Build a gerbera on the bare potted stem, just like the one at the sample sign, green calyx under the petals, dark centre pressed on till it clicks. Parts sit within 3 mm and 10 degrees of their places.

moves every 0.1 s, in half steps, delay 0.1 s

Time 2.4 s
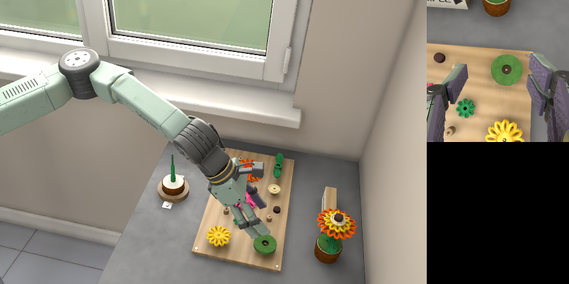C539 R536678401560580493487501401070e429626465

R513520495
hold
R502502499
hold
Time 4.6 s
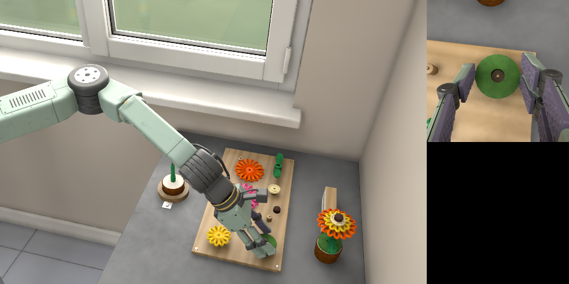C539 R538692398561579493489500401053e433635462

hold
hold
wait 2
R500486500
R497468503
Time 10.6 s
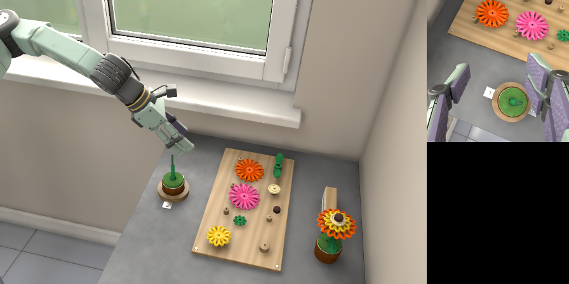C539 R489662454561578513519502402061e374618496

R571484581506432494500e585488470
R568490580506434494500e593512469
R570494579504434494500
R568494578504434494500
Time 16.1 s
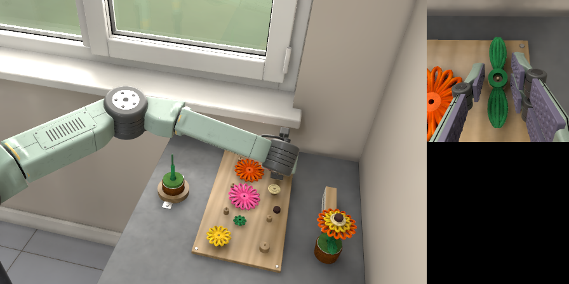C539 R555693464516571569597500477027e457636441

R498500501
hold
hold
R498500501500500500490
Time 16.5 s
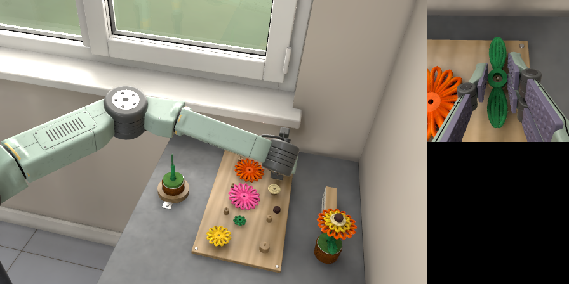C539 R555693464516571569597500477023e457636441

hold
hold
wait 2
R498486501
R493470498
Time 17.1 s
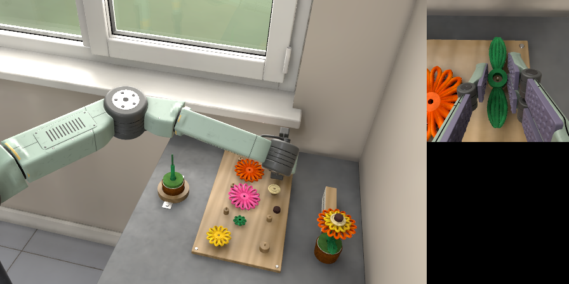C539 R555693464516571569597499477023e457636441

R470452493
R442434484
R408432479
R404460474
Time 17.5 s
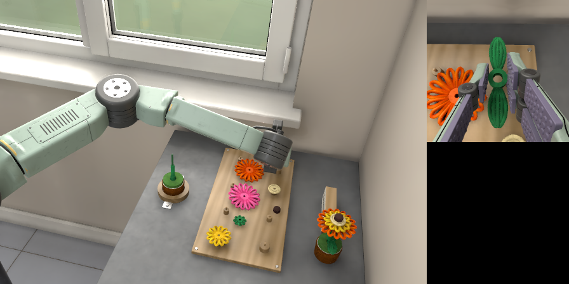C539 R547684462517570569597499477021e453631444

R400470474
R396464471498500501504
R396464471
R397464472
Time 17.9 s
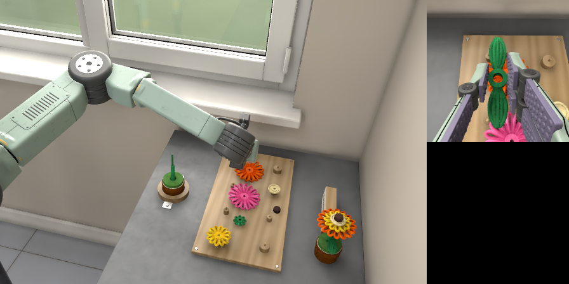C539 R526677456518570569597498476021e437623455

R397464472
R395464471
R395464471
R398464474
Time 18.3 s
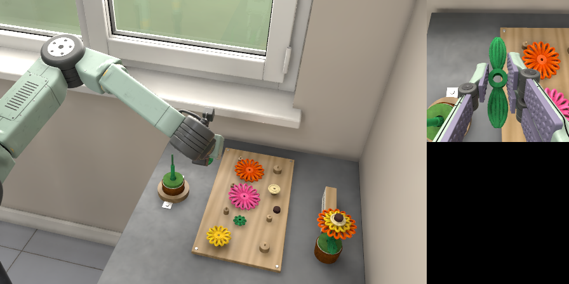C539 R504670450518570569597498476021e423616461

R402466475
R411470476
R436486482501498502500
R461498490
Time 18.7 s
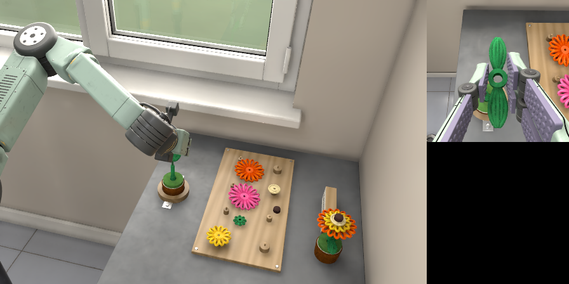C539 R485663445518571569597499476021e409611463

R483502495
hold
hold
hold
R500510500
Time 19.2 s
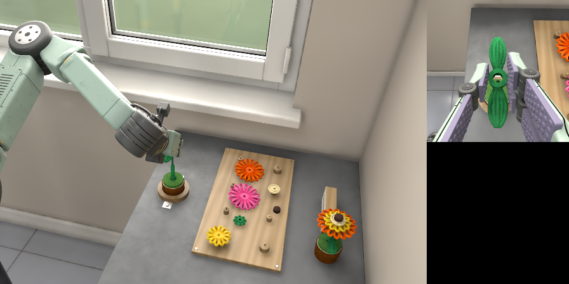C539 R482663444517570569597499477021e406610464

R498522501
R500530500
R500532500
R500534500
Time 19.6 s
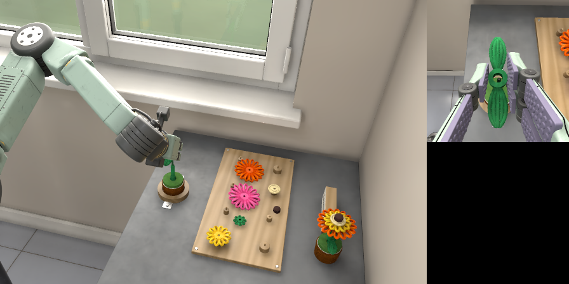C539 R482667444517570569597499477021e407611464

R500536500
R500536500
R500534500
R500534500
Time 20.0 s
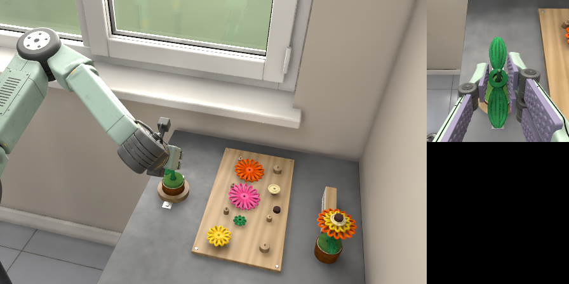C539 R482674444517570569597499477021e409615465

R500534500
R499532498
R499528498e508498497
R500518500e505492496
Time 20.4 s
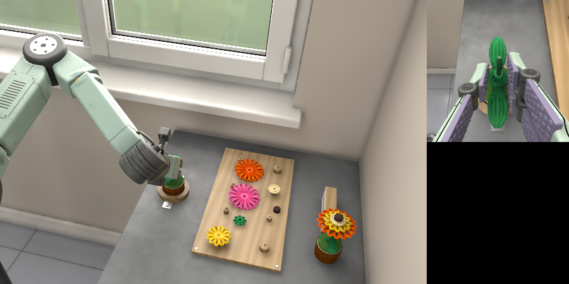C539 R482681444517570569597499477021e410618465

R500506500500500500515
R500500500
hold
hold
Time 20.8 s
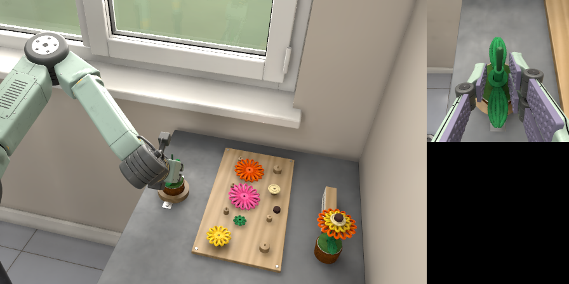C539 R482684444517570569597499477029e411617465

hold
hold
R500482500
R500458500
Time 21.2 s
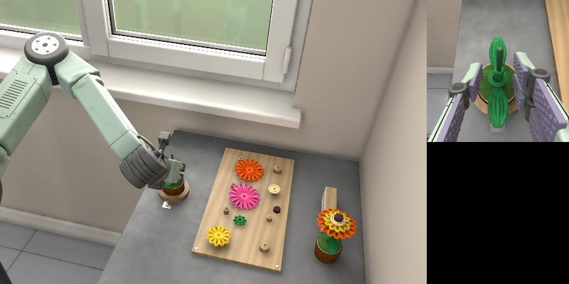C539 R482683444517570569597499477036e411617465

R500430500
R502412499498498501500
R513408493492498501500
R529420486485496501512
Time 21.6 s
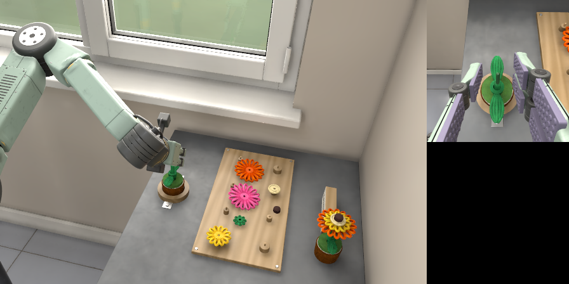C539 R482668444516571568597499477036e408611464

R550458474476492504500
R566500464468490505500
R573534460463490504500
R574550457461490505500
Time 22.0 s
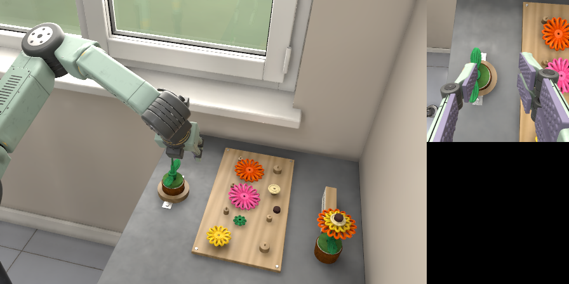C539 R493661438511584554599498483048e414610462

R576556456461490505500e560526485
R577558458463490502500e555524483
R577556458463490502500
R574558457461492503500
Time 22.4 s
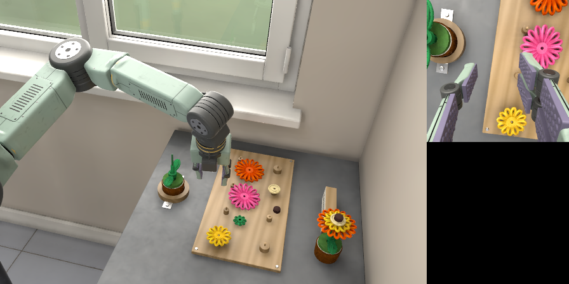C539 R509673429504595529600498492048e428617459

R574558457461490503500
R567554462465490502500
R546544475477494500500
R525536487487498498500
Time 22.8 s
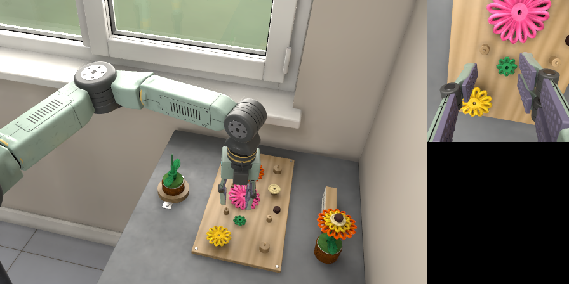C539 R524684420500600503600500499048e440629455

R509520495
hold
hold
hold
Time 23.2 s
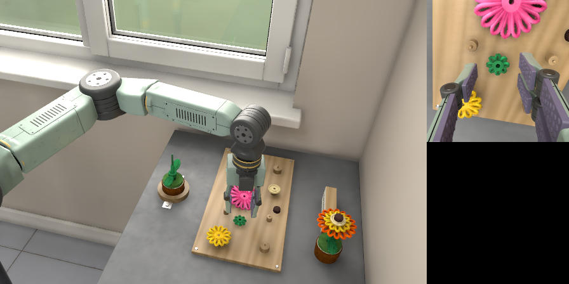C539 R526688419500600500600500499048e442633454

R499512503
R501524502
R500530500500502500500
R500530500
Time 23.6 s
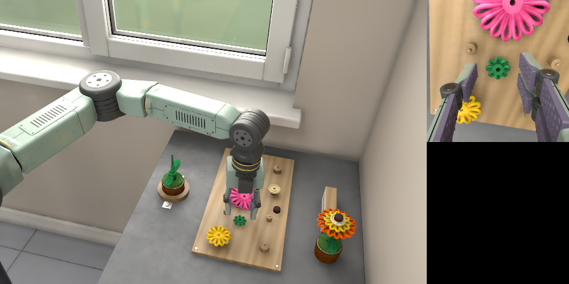C539 R526691419500600500600500499048e442634454

R500526500
R500520500
R500512500
hold
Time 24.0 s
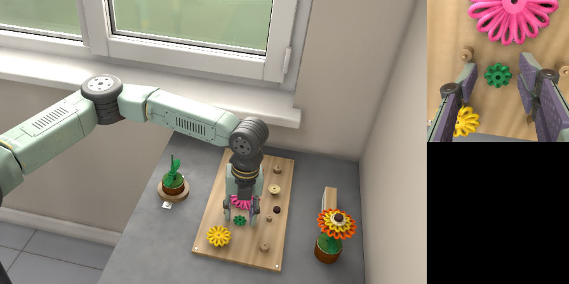C539 R526696419500600500600500498048e442637454

hold
R500500500500500500481
hold
hold
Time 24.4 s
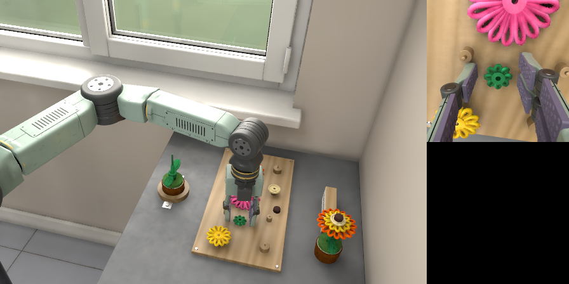C539 R526696419500600500600500498045e442637455

hold
hold
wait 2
R500500500500500500494
hold
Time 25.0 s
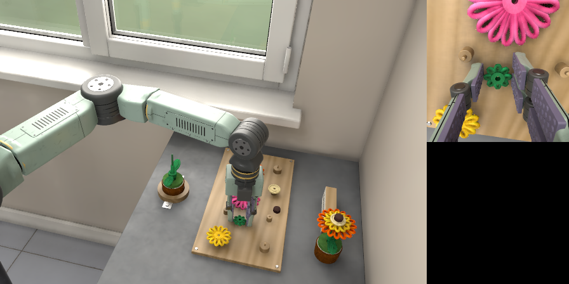C539 R526696419500600500600500498033e442637455

hold
hold
hold
R498484501
R495464504
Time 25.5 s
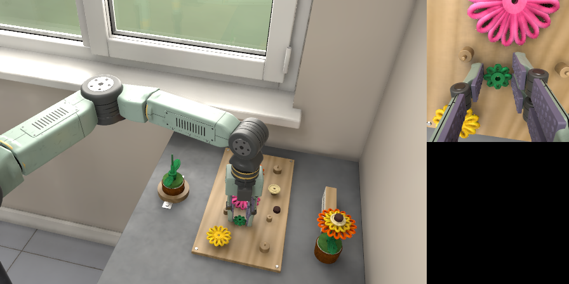C539 R526696419500600500600500498033e442637455

R479444514500504500500
R462434524500506500500
R442432535500508500500
R429436544501510502500
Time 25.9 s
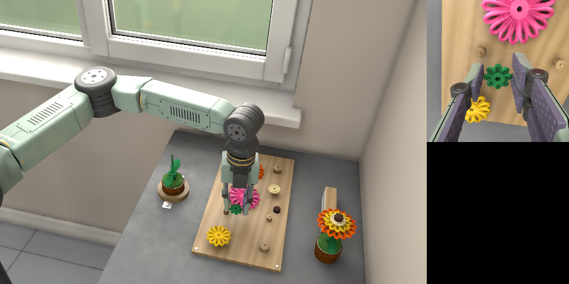C539 R521686422501600500600499496033e437632457

R422442549499510503500e427484534
R420442549499510503500e424484531
R420442549499510503500e417460523
R420440551501512502500e414446515
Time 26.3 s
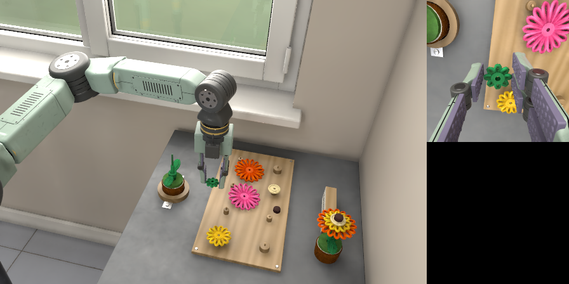C539 R506673432501600500599499489033e422627464

R422440551500512500500e413456511
R424446548498510501500e420472509
R435468540499508503500e435492508
R449492530501506502500
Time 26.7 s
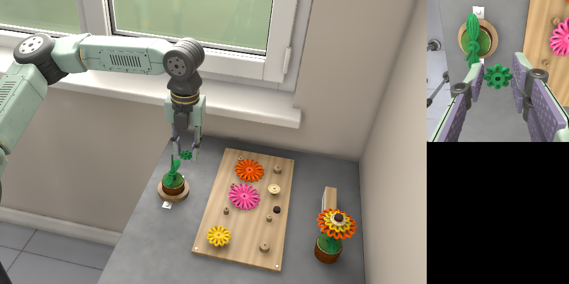C539 R489661442502600500598498481033e403618467

R472516518501504502500
R488524508
R499518503
hold
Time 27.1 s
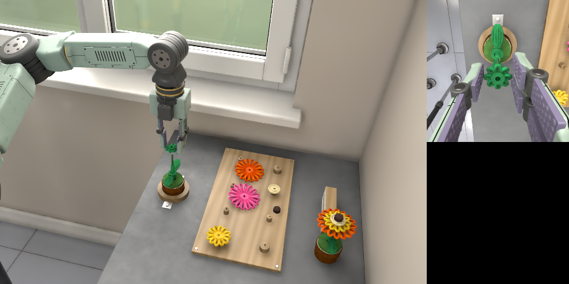C539 R482662446501600500597499478033e396620468

hold
hold
R500502500
R500506500
R500510500
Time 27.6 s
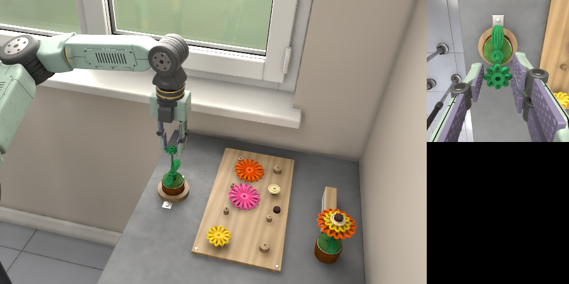C539 R482663446501600500598499478033e396620468

R500512500
R500512500
R500510500
R500510500
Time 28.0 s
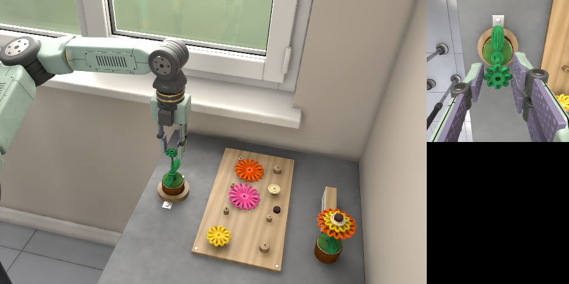C539 R482666446501600500598499478033e396621469

R500512500
R500512500
R500510500
R500510500
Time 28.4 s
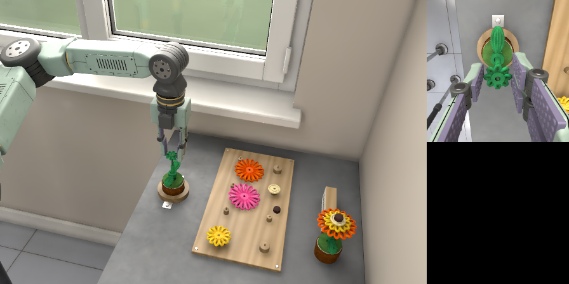C539 R482668446501600500598499478033e396623469

R500510500
R500510500
R500510500
R500512500
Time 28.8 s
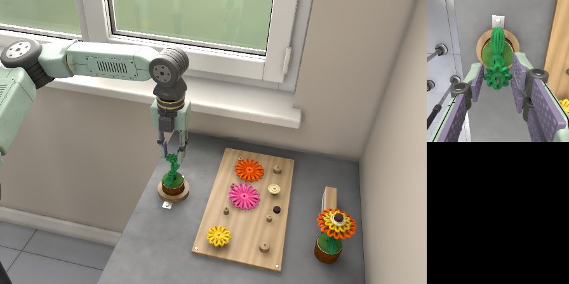C539 R482670446501600500598500478033e395624469

R500512500
R500510500
R500510500
R500510500
